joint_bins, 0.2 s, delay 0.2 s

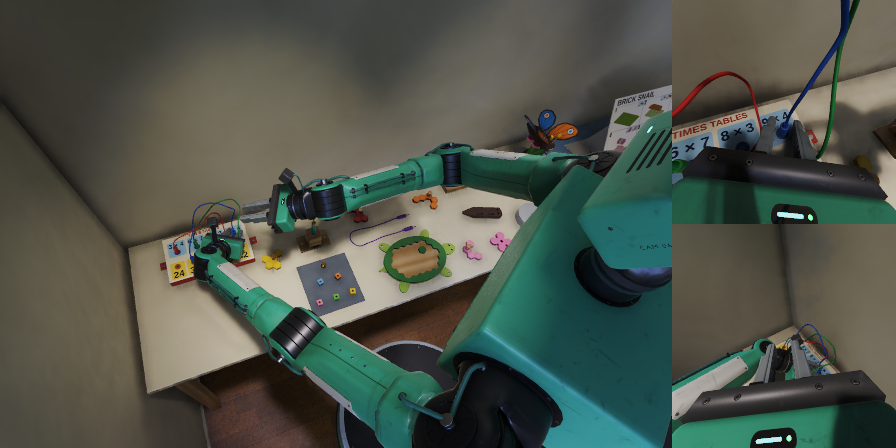R joints 46 21 -67 100 6 -44 -132, 669 64 300, 76 53 -37, 58 -82 0, 22. L joints 45 -5 0 25 56 -51 91, 789 41 45, 39 -71 -59, -88 -48 0, 24. Torso joints 788. Base. Camera 217 380 1108, 28 -45 -85, -79 -61 6

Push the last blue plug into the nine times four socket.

128 138 125 137 135 129 126 51 119 130 125 149 124 120 140 56 128 128 128 128
